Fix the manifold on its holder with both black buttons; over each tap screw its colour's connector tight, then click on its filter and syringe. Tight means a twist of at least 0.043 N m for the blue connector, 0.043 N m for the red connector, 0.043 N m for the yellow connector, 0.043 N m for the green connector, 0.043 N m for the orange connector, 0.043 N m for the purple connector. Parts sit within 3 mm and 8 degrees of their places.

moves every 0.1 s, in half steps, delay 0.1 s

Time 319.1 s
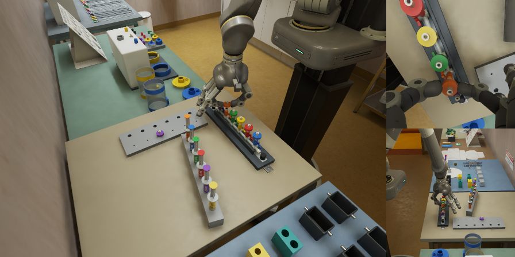C545 R527629406496600498400496494022t500475657i530600675m500520659r470595676e566469419

R500510500500500500500
R500508500
hold
R500500500
hold
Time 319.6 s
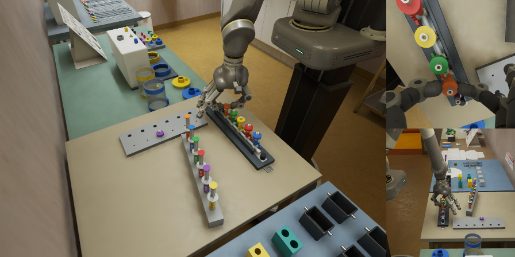C545 R527630405496600498400496494021t500475657i530600675m500520659r470595676e565470419

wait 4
Rt500505498m500491496r500499500
Rt500502500m500496499
Rt500499500m500501500r500501500
Rt500498500m500502500r500501500
Rt500497500m500503500
Rt500496500m500504500
Rt500495500i500510494m500506500r500512494
Rt500497500i500517489r500517490
Ri500518488r500516490
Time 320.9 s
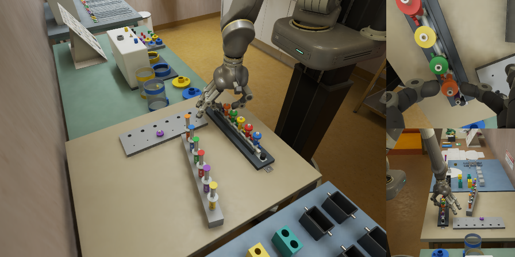C545 R527630405496600498400496494034t500470657i530608670m500527660r470605672e565470419

Rt500500501i500513491r500514490
Ri500509492r500513490
R500490500501500498500i500506495r500510492
R502478501501500496500r500507495
R502472501502500494500i500503497
